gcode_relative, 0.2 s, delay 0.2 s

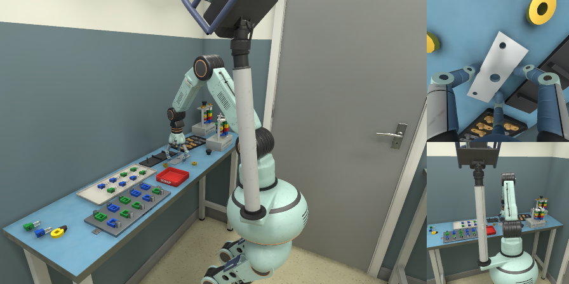R 441 -138 14, 0 0 -100, 100 -7 0, 65, tips 0 -43 146, 33 21 146, -33 21 146. Base. Camera -291 897 597, 41 -84 -36, -89 -45 3

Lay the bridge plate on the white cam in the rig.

G91 G1 X0.4 Y0.3 Z-1.1 A0.0 B0.0 C0.0 S49.0
